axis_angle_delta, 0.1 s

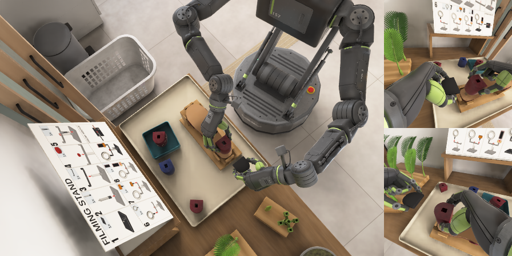R 627 73 130, 14 56 -82, 97 -24 0, 42, tips 15 17 124, 24 74 126, 6 74 126, -10 43 56, -22 42 51. L 658 180 155, -18 -68 -71, -96 26 0, 29, tips 15 -17 124, 15 -76 125, 6 -45 63, -10 -43 56, -22 -42 51. Camera 872 275 1267, -19 -27 -94, -60 79 -11

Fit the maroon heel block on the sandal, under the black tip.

right position: 0.0 0.0 -0.3; gripper: 2.8; thumb: 0.2 3.1 -0.9; index: -0.2 -1.4 -0.3; middle: 0.0 -1.6 -0.6; ring: 0.0 0.0 0.0; little: 0.0 0.0 0.0
left position: 0.0 0.0 0.0; gripper: 1.3; thumb: 0.1 -2.0 -0.4; index: 0.2 1.9 -0.4; middle: 0.0 0.1 0.0; ring: 0.0 0.0 0.0; little: 0.0 0.0 0.0
